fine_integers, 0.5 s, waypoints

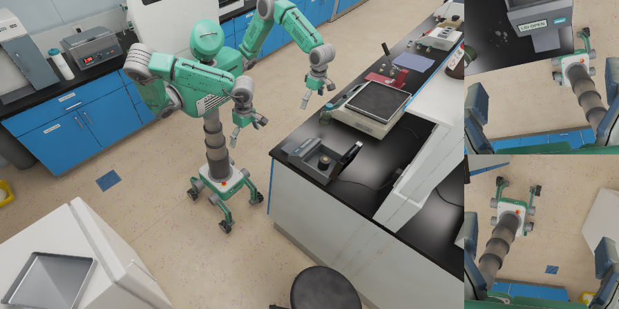R 474 -177 370, 0 0 -100, 0 -100 0, 116. L 529 198 361, 0 0 -100, 0 -100 0, 116. Base. Camera 963 -652 1041, -51 42 -75, 69 72 -7
47350,-17728,37018,-31410,1,13,11600,52883,19818,36061,-31410,3,16,11600,0,0,0

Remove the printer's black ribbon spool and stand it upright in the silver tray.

47313,-18259,36924,-31372,1,26,11600,52863,19272,36127,-31372,3,29,11600,603,1965,527
